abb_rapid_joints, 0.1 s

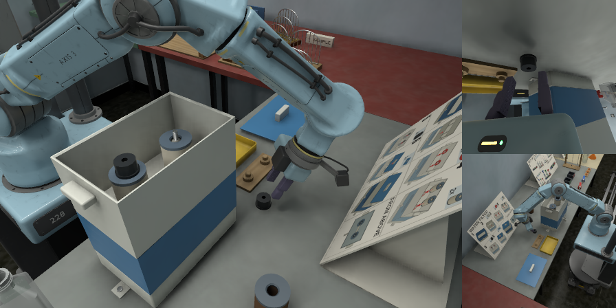R joints -18 54 19 80 -47 88 153, 537 241 57, -30 -30 -91, 70 -71 0, 40. Torso joints 457. Camera 756 -162 516, -50 60 -63, 78 63 -2
MoveAbsJ [-18.2,54.5,19.3,79.7,-47.2,88.3,153.3], vmax, fine, tool0;
g_MoveTo 39.8;
Set_torso [457.2];

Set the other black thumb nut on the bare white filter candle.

MoveAbsJ [-18.0,54.6,19.3,80.7,-46.9,86.8,154.2], vmax, fine, tool0;
